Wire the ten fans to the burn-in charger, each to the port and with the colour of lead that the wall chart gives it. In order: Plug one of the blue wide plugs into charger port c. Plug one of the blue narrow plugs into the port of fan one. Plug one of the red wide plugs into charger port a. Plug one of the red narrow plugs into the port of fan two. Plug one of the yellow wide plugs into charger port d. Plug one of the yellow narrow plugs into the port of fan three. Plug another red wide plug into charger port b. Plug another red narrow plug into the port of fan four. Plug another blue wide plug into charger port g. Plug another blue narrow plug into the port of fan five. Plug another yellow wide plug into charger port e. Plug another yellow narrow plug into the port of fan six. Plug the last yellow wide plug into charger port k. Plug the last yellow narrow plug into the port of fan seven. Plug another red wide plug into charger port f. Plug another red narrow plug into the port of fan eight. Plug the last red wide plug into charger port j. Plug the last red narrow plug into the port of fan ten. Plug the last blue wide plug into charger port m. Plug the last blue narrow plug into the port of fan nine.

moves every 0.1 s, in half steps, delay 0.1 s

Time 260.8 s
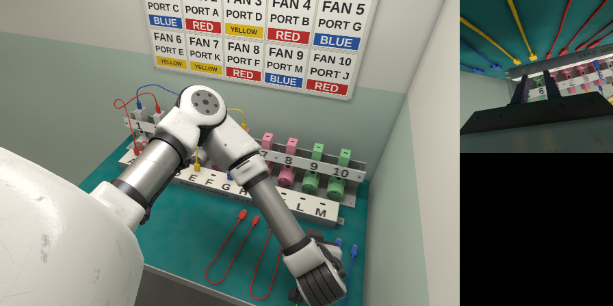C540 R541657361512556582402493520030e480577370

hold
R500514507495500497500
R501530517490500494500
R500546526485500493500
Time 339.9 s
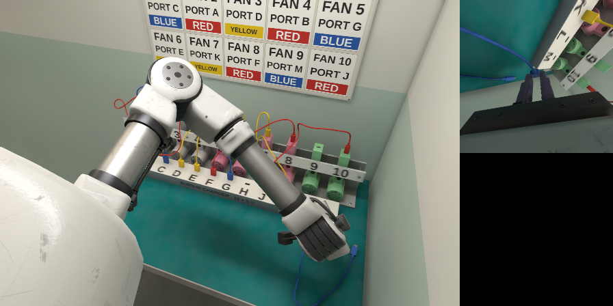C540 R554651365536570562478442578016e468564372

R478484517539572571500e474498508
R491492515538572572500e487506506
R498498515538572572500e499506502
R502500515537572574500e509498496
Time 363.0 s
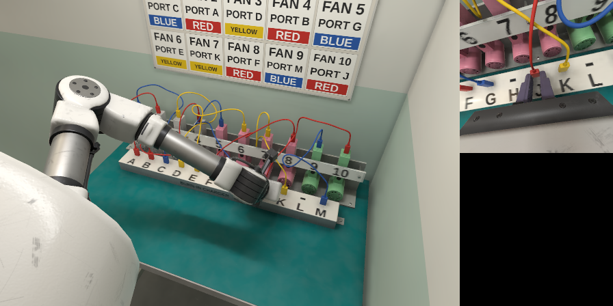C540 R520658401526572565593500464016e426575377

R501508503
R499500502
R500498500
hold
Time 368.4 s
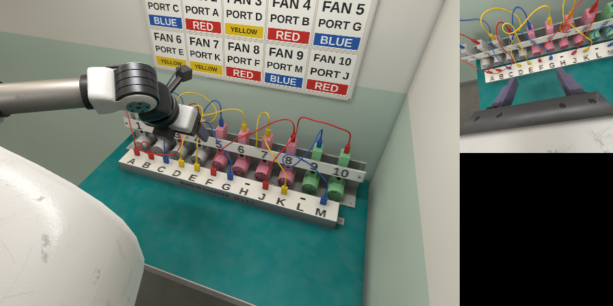C540 R470605396522580555593500464072e372559337

R407520579
R402520583503500499483
R401520585
R402520583503498499488
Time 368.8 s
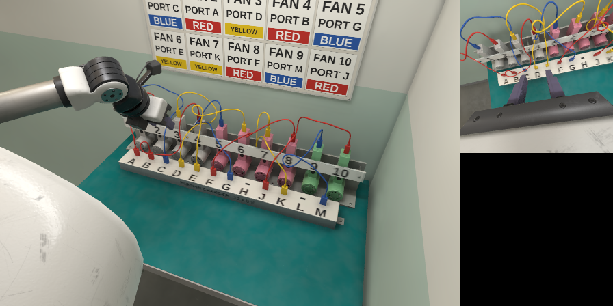C540 R448609414522580556593500463036e363571328

R414524583
R429528585503500499500
R460536588503500499500
R483540588
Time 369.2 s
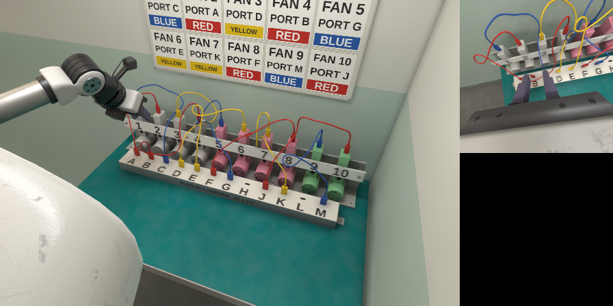C540 R434614429523579557593500463026e361576327

R500544589
R504540582
R505532564503500499500
R504520543
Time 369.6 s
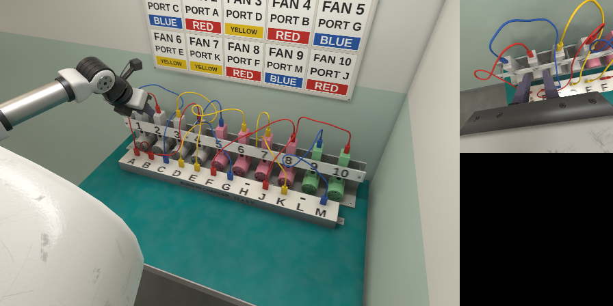C540 R433624447523579557593500464026e368583340

R505508519
R503502507
hold
hold
hold
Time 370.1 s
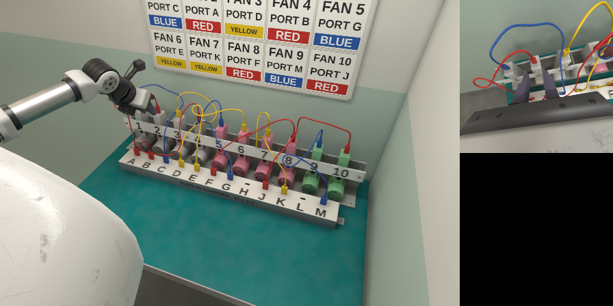C540 R434625450523578558593500464026e369584341

R504506509
R508514521502498501500
R514522534
R514524539
R511518532
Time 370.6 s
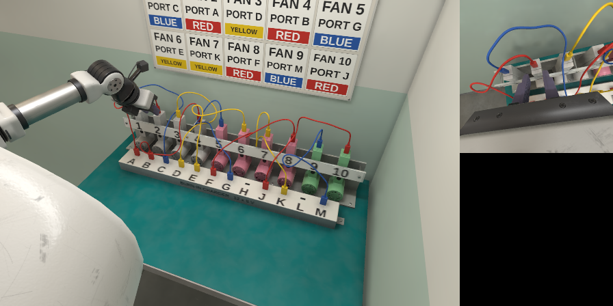C540 R436628455522578559593501464026e372585346

R506510518
R503504507
hold
hold
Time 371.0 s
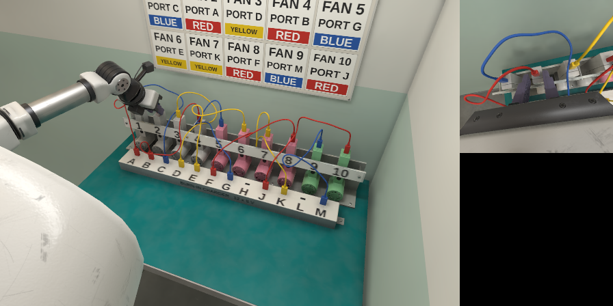C540 R437630458522578559593501464026e374586348

R500500500500500500474
hold
hold
hold
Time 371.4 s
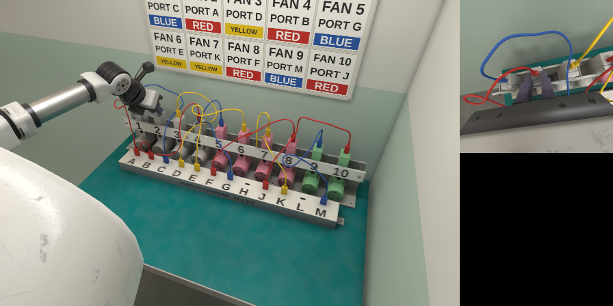C540 R437630458522578559593501464013e374586348

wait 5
R501502503
R501506503
R501512503
R502516504
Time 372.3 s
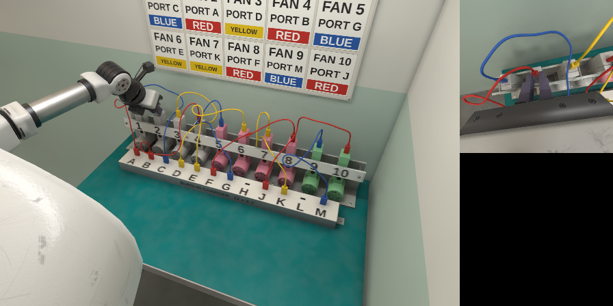C540 R437630458522578559593501464012e374586348

R501518505
hold
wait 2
R501508503
R500500500
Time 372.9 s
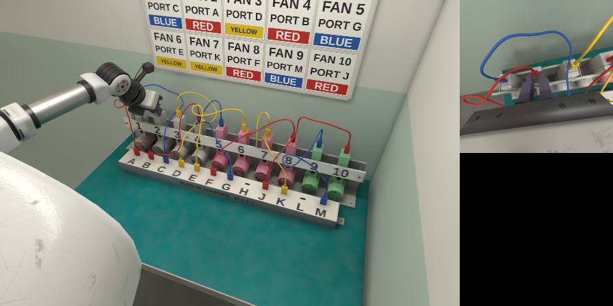C540 R437630458522577560593501464012e374586348

R500498500
hold
hold
hold
hold
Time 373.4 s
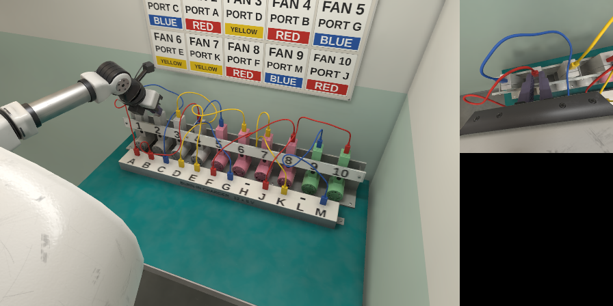C540 R437630458522578558593501464012e374586348

R500496500
hold
hold
hold
R500494500
hold
hold
R498494499502500501514
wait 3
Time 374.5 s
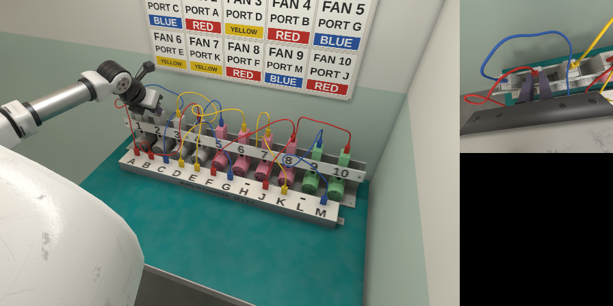C540 R437629458521578559593501464024e374585348

R500504500
hold
R500500496
R496494488
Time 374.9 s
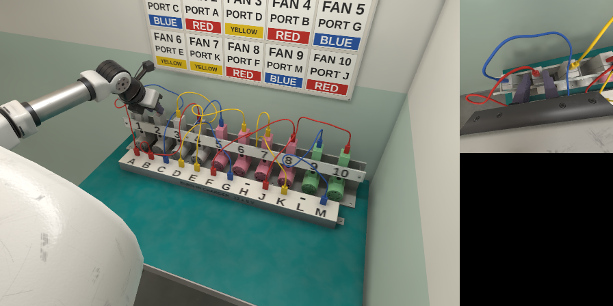C540 R437629458521578559593501464026e374585348

R492486471
R487476452498500499500e473490464
R491464431e465488453
R498452415e463476445
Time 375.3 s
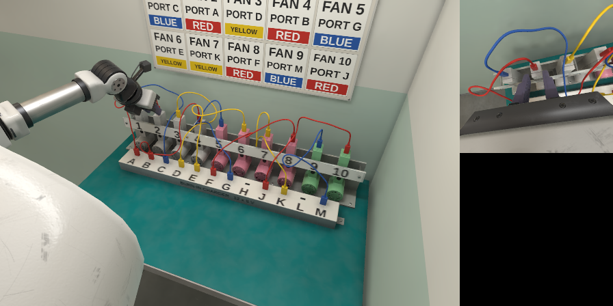C540 R435626451522578559594501465026e369583342

R509446405500500500503
R518446398
R529450396498500499519
R542458397
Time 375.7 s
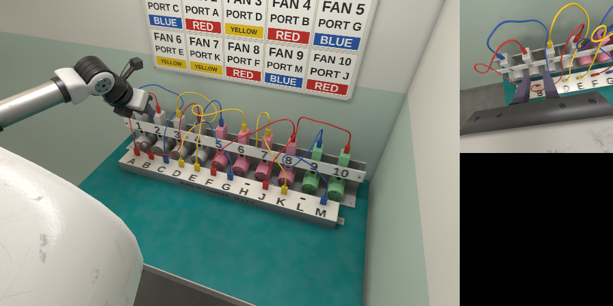C540 R437615432522578559594501465026e363576330

R555466398497500501538
R565470401
R566472404500500500540
R565474409500500500540
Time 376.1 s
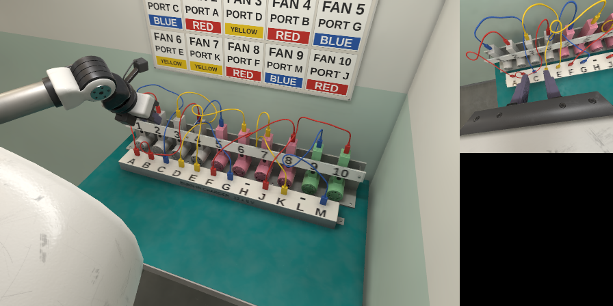C540 R449608411521578558594501465044e362569325

R554478423500500500537
R541486445
R524492468
hold
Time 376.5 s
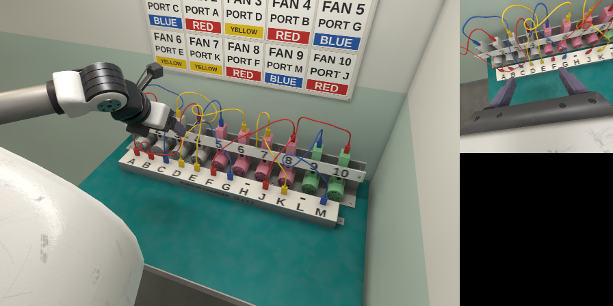C540 R458604397521578559594501465088e364563325

hold
hold
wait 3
R500502500
hold
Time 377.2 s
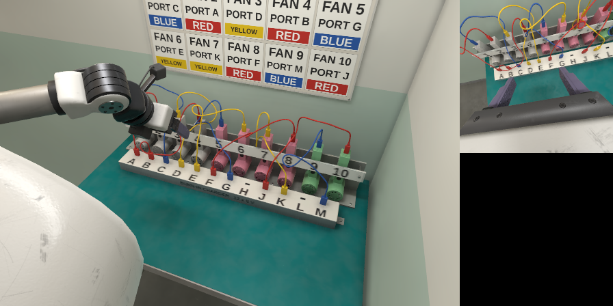C540 R459604397522578559594500465088e364563325

hold
hold
hold
hold
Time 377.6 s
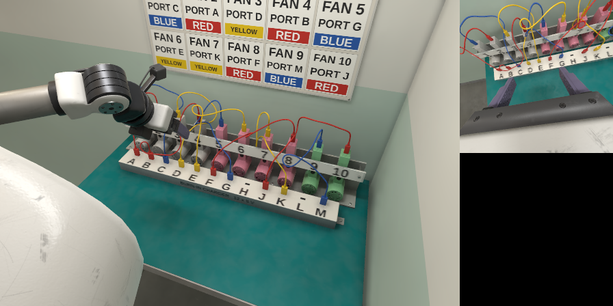C540 R459604397522578559594500465088e364563325

hold
hold
hold
hold
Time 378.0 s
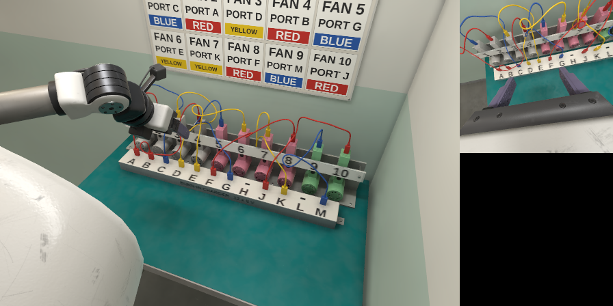C540 R459604397522578559594500465088e364563325

done
